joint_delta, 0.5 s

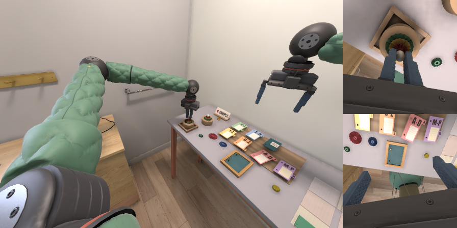R joints 111 35 -90 107 -70 96 -107, 696 -57 313, 0 0 -100, 0 -100 0, 110. L joints 114 55 -120 109 99 -76 49, 742 327 84, 0 0 -100, -1 -100 0, 15. Torso joints 569. Camera 137 53 524, 69 48 -54, 57 -82 0

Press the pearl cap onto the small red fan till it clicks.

L491500499500493507502485
